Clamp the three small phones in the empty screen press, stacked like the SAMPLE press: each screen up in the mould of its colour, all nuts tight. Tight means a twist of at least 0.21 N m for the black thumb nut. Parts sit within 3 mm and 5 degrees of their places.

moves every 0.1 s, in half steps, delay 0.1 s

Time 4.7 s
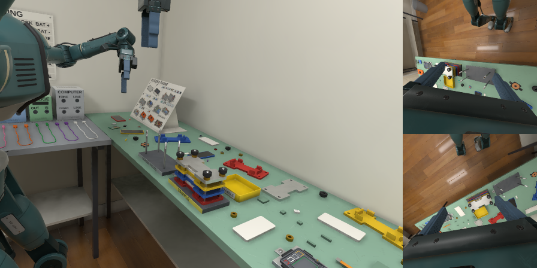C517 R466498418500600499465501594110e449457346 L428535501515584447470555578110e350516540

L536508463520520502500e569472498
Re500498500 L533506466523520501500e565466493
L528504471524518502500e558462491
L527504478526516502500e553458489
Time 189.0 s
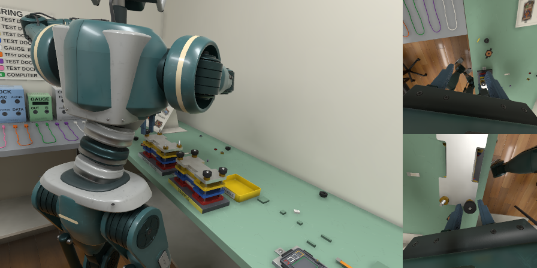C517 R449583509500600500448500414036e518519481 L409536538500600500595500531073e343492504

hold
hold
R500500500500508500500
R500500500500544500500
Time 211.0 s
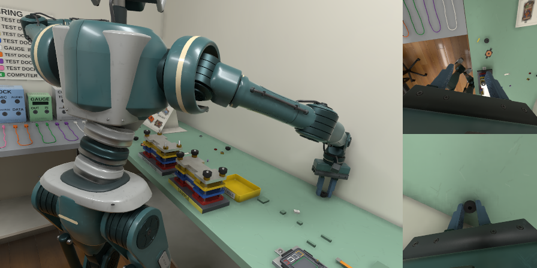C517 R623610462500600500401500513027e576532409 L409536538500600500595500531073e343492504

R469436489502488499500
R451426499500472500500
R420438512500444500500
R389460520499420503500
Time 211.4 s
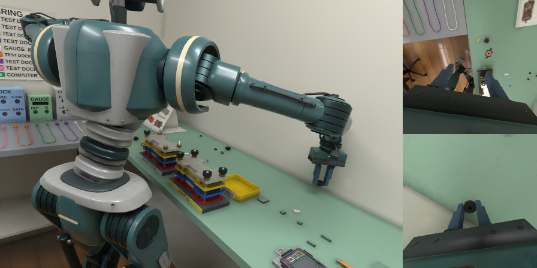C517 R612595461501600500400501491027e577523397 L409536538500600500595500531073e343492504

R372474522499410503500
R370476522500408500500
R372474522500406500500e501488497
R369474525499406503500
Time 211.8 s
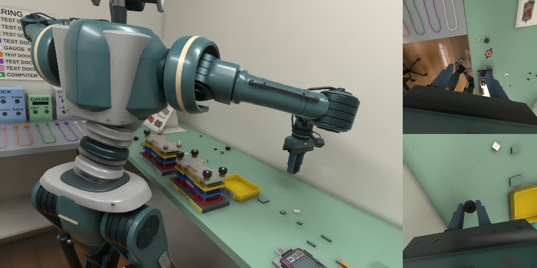C517 R585590466501600500427501432027e577520393 L409536538500600500595500531073e343492504

R371474524499406503500
R370476522500406500500
R370474522500406500500
R371474524500408500500
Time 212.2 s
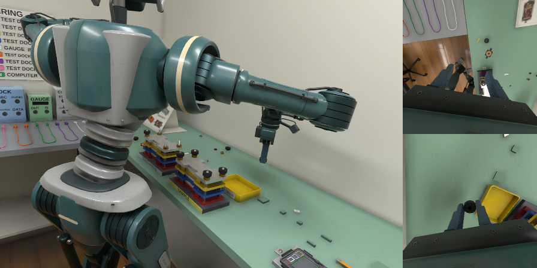C517 R561585470501600500479500402027e577521396 L409536538500600500595500531073e343492504

R373476524501408502500
R375476523500408500500e494522582
R370474522500406500500e487520599
R370474522500406500500e476520611
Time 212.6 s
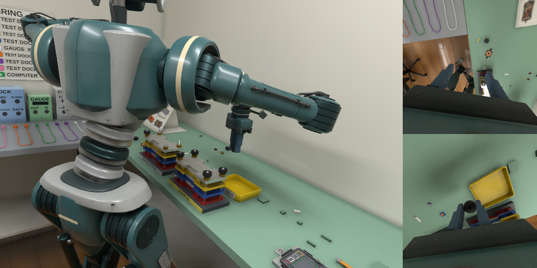C517 R535579476501600500545500411027e577526411 L409536538500600500595500531073e343492504

R372474522498408501500e467518616
R372474522498408501500
R372474522500408500500
R376478520501412502500
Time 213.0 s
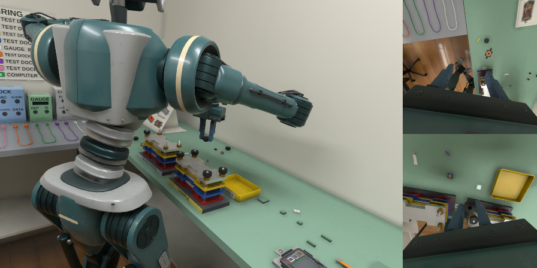C517 R508574481501600500592499460027e570530436 L409536538500600500595500531073e343492504

R393486519501422502500e438476599
R412500515500436500500e448474577
R450516508500464500500e468496538
R484526503501488502500e489514506
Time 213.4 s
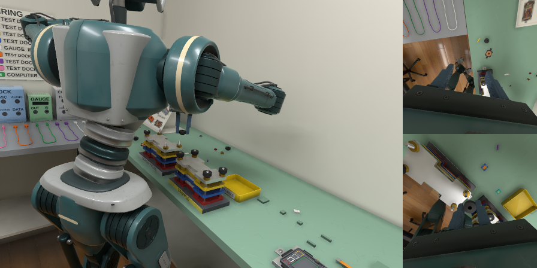C517 R486572485501600500599499512027e557527457 L409536538500600500595500531073e343492504

R500522500e503510495
hold
hold
hold
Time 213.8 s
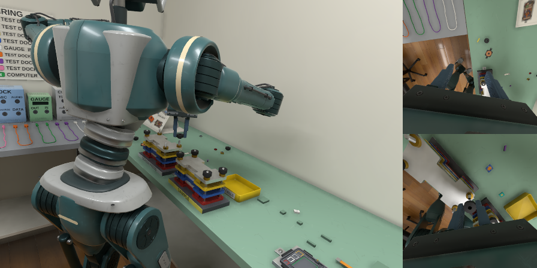C517 R486575485500600500599500513027e555529458 L409536538500600500595500531073e343492504

hold
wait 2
R501506508
R501514515
R500518513
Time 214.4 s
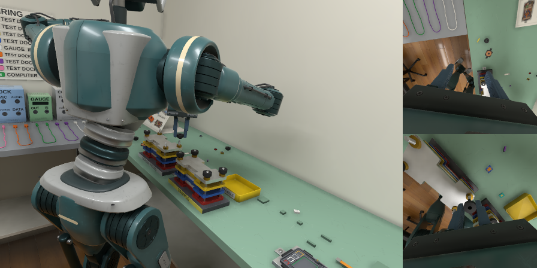C517 R486576486500600500599500513027e555529458 L409536538500600500595500531073e343492504

R498516507
R499514503
R500516500
R500518500
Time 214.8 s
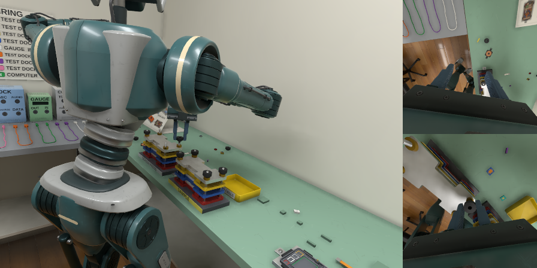C517 R486580487500600500599500513027e555531458 L409536538500600500595500531073e343492504

R500518500
R500512500
hold
hold
R502506499500542500500
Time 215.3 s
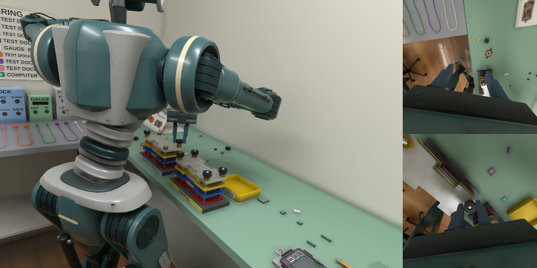C517 R486582487500600500599500513027e555532458 L409536538500600500595500531073e343492504

R502506499500584500500
R502506499500602500500
R500506500498604501500
R500506500498606501500
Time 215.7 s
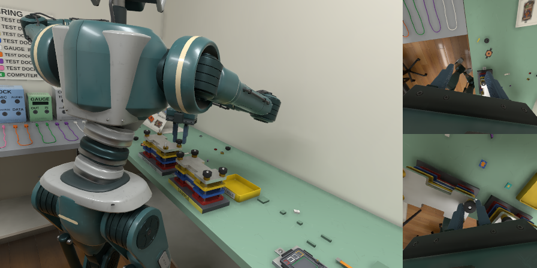C517 R486582487500600500594500467027e554535457 L409536538500600500595500531073e343492504

R500506500500604500500
R500506500500604500500
R500506500498604501500
R501506502498604501500
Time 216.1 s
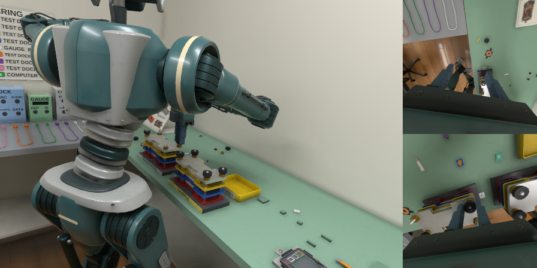C517 R486582487500600500546500411027e553539456 L409536538500600500595500531073e343492504

R501506502500598500500
R501504502500564500500
R501504502500524500500
R501504502500506500500
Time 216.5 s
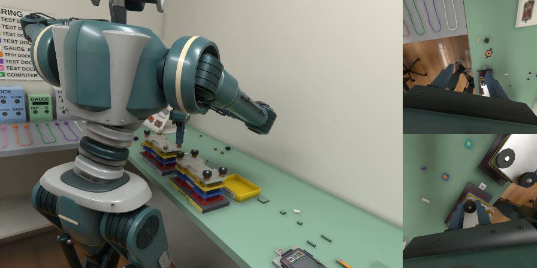C517 R486582487500600500485500401027e552544455 L409536538500600500595500531073e343492504

hold
R501504502500502500510
R501504502500500500509
hold
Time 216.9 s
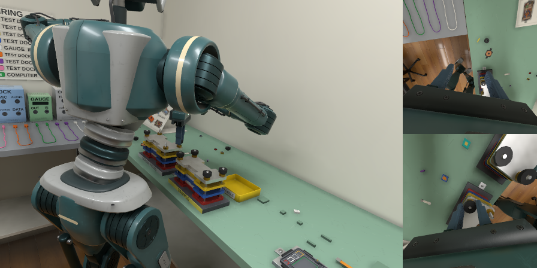C517 R486583487500600500482500402033e551544455 L409536538500600500595500531073e343492504

hold
R500500500500494500500
R500500500500456500500
R500500500500416500500
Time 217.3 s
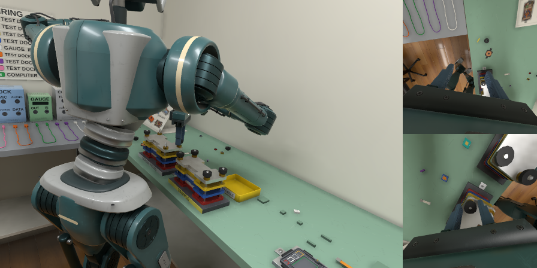C517 R486583487500600500484500401036e552544455 L409536538500600500595500531073e343492504

R500500500500396500500
R500500500500392500500e511470507
R500500500501390502500
R500500500501390502500
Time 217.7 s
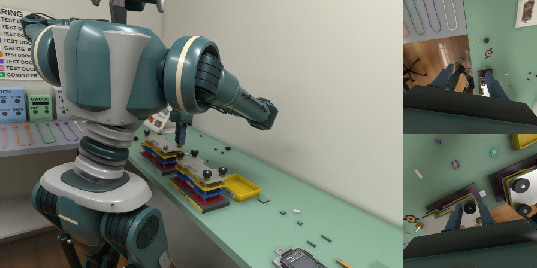C517 R486583487500600500550499413036e553539456 L409536538500600500595500531073e343492504

R500500500502390499500
R500500500502390499500
R500500500500390500500
R500500500500392500500
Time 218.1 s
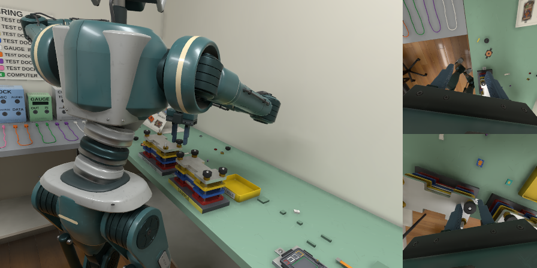C517 R486583487500600500599500486036e554533457 L409536538500600500595500531073e343492504

R500500500500394500500
R500500500500390500500
R500500500500392500500
R500500500500392500500
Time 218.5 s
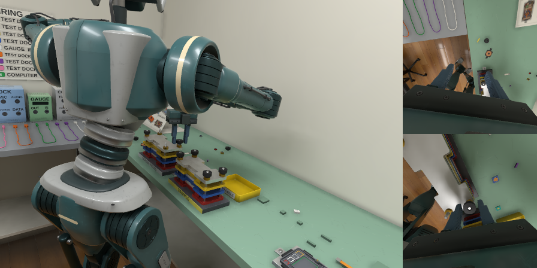C517 R486583487500600500580500560036e555530458 L409536538500600500595500531073e343492504

R500500500501390502500
R500500500501392502500e503478503
R500500500500390500500
R500500500502390499500
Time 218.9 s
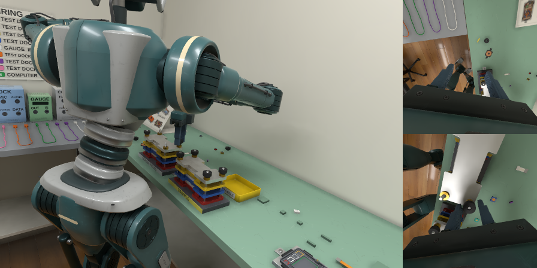C517 R486583487500600500523500597036e555527459 L409536538500600500595500531073e343492504

R500500500500392500500
R500500500500390500500
R500500500500390500500
R500500500500392500500
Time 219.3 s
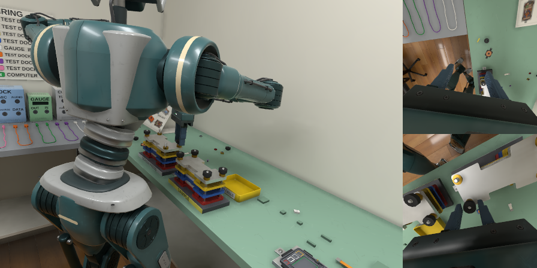C517 R486583487500600500438500578036e555523460 L409536538500600500595500531073e343492504

R500500500500392500500
R500500500500392500500
R500500500500390500500
R500500500500390500500e503482501
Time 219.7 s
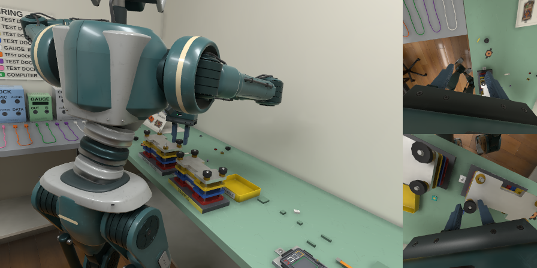C517 R486583487500600500402500521036e555521460 L409536538500600500595500531073e343492504

R500500500500392500500
R500500500502392499500
R500500500500390500500
R500498500500398500500
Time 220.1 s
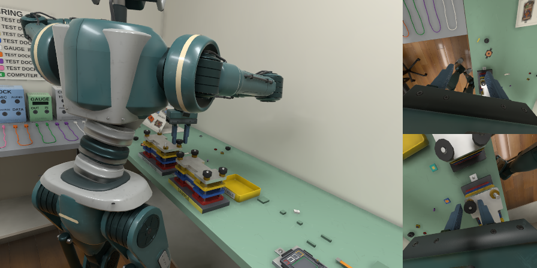C517 R486583487500600500417500445036e555518461 L409536538500600500595500531073e343491504

R500500500500436500500
R500500500500476500500
hold
hold
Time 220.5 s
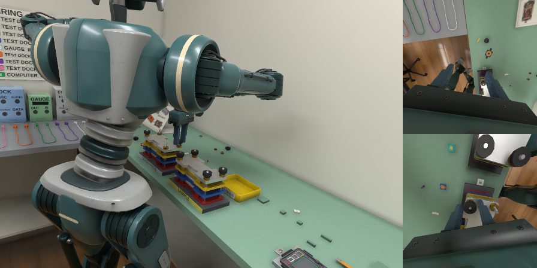C517 R486583487500600500453500412036e555516461 L409536538500600500595500531073e343491504

R500500500500500500464
hold
hold
hold
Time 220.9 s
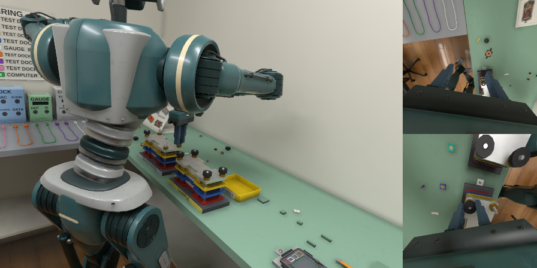C517 R486583487500600500453500412026e555516461 L409536538500600500595500531073e343491504

R501500502500508500500
R501500502500544500500
R501500502500584500500
R501500502500606500500
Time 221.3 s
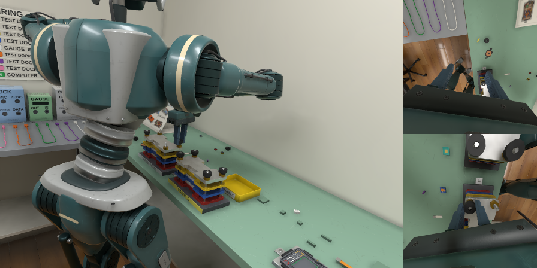C517 R486583487500600499436500423026e555517461 L409536538500600500595500531073e343491504

R501500502500612500500
R501500502500610500500e503508497
R501500502500610500500
R501500502500610500500
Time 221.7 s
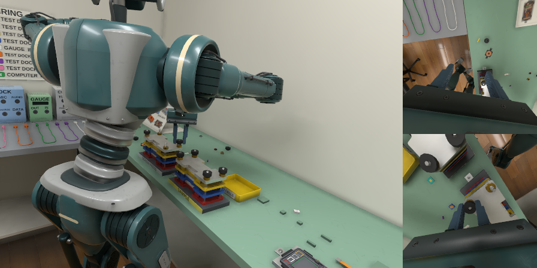C517 R486583487500600500400500492025e555519461 L409536538500600500595500531073e343492504

R503500501500612500500
R503500501500610500500
R503500501500610500500
R503500501500610500500
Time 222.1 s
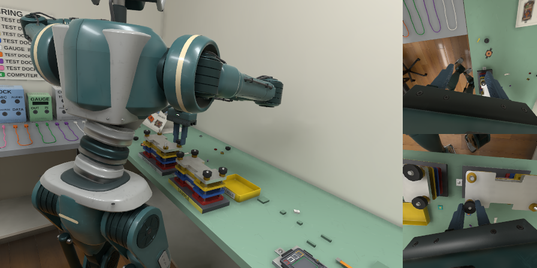C517 R486583487500600500425500566025e555522460 L409536538500600500595500531073e343492504

R503500501500610500500
R503500501500612500500e501510497
R503500501500610500500
R503500501500610500500
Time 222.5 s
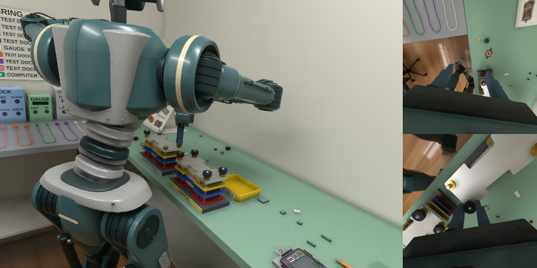C517 R486583487500600500494500600025e555525459 L409536538500600500595500531073e343492504

R503500501500610500500
R503500501498610501500
R503500501498610501500
R503500501500612500500
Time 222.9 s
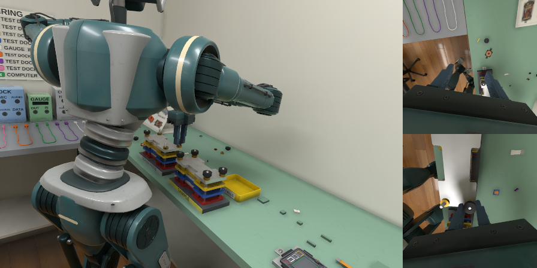C517 R486583487500600500567500574025e555528459 L409536538500600500595500531073e343492504

R503500501500610500500
R503500501498612501500
R503500501498610501500
R503500501500608500500
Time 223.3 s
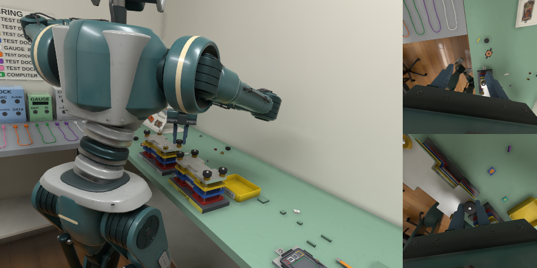C517 R486583487500600500600500504025e555533457 L409536538500600500595500531073e343492504

R501500502500610500500
R501500502498610501500
R501500502498610501500
R501500502500612500500e494516496
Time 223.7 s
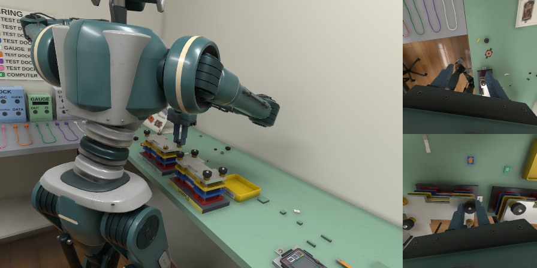C517 R486583487500600500573500431025e554537456 L409536538500600500595500531073e343492504

R501500502500610500500
R501500502500612500500
R501500502500604500500
R501500502500566500500
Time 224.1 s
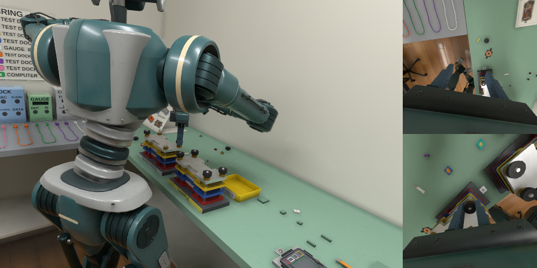C517 R486583487500600500502500400025e552541455 L409536538500600500595500531073e343492504

R501500502500526500500
hold
hold
R501500502500500500511
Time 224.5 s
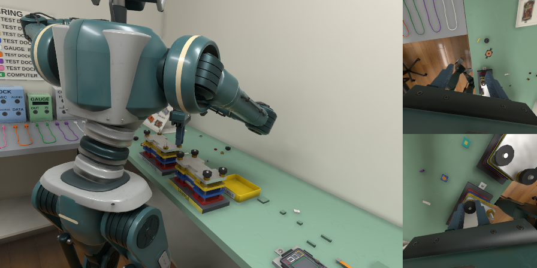C517 R486583487500600500482500402025e552544455 L409536538500600500595500531073e343492504

hold
hold
hold
R499500498500492500500
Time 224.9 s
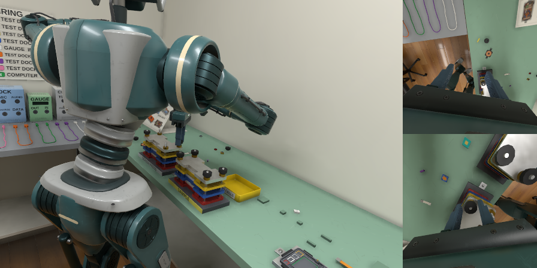C517 R486583487500600500482500402036e552544455 L409536538500600500595500531073e343492504

R500500500500456500500
R500500500500416500500
R500500500500394500500
R500500500500390500500
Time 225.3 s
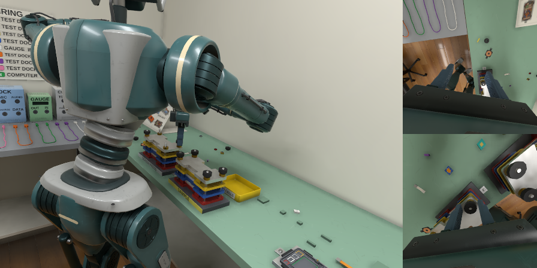C517 R486583487500600500523500403036e552542455 L409536538500600500595500531073e343492504

R500500500500392500500
R500500500502390499500
R500500500502392499500
R500500500500392500500
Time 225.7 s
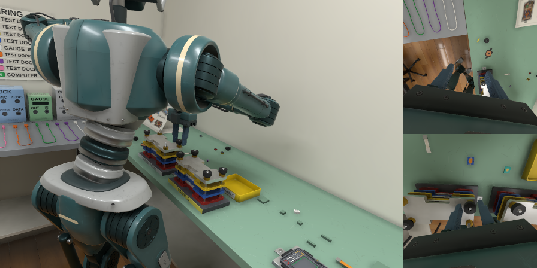C517 R486583487500600500586500448036e554537456 L409536538500600500595500531073e343492504

R502500499500392500500
R500500500500392500500
R500500500500392500500
R500500500500390500500e504474507
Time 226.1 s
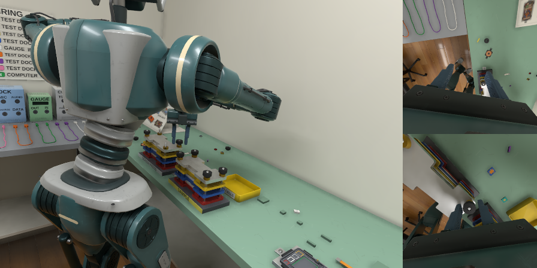C517 R486583487500600500597500524036e555533457 L409536538500600500595500531073e343492504

R500500500500390500500
R500498500501390502500
R500498500501390502500
R500500500500394500500
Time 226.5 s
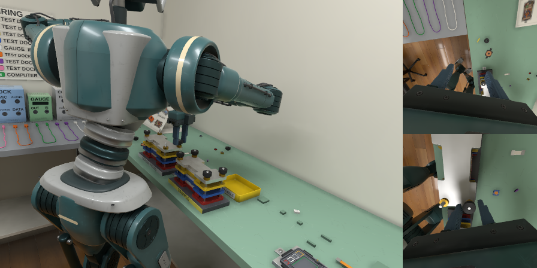C517 R486583487500600500550500586036e555528459 L409536538500600500595500531073e343492504

R500500500502390499500
R500500500500392500500
R500500500500392500500
R500500500500390500500
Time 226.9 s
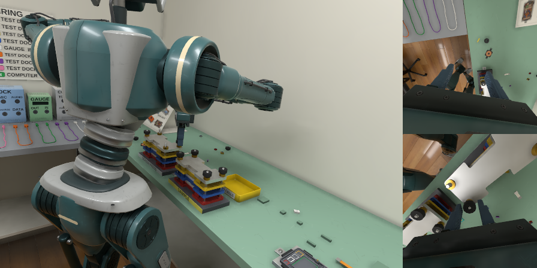C517 R486583487500600500474500596036e556525459 L409536538500600500595500531073e343492504

R500500500500390500500
R500500500500390500500e499480504
R500500500500392500500
R500500500500392500500
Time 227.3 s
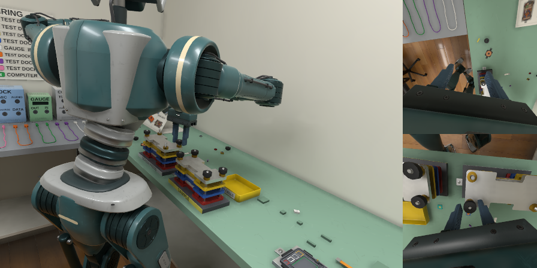C517 R486583487500600500412500548036e555522460 L409536538500600500595500531073e343492504

R500500500500392500500
R500500500500392500500
R500500500500390500500
R500500500500390500500
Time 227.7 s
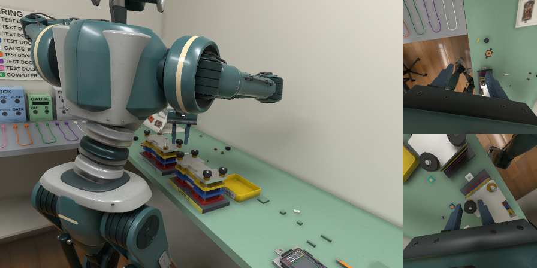C517 R486583487500600500404500472036e555519461 L409536538500600500595500531073e343492504

R500500500500392500500
R500500500500398500500
R500500500500436500500
hold
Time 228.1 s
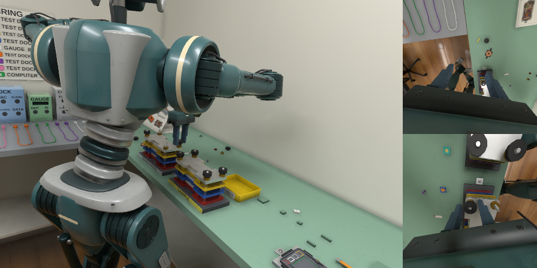C517 R486583487500600500449500414036e555517461 L409536538500600500595500531073e343492504

hold
hold
R500500500500500500464
hold
hold
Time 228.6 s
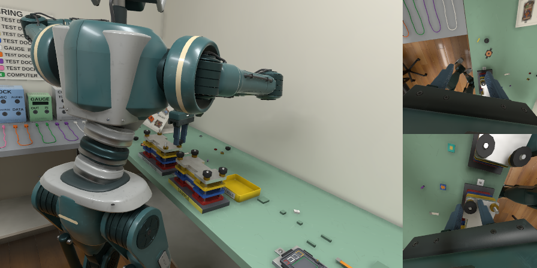C517 R486583487500600500452500412031e555517461 L409536538500600500595500531073e343492504

hold
R501500502500524500500e504494499
R501500502500566500500
R501500502500598500500
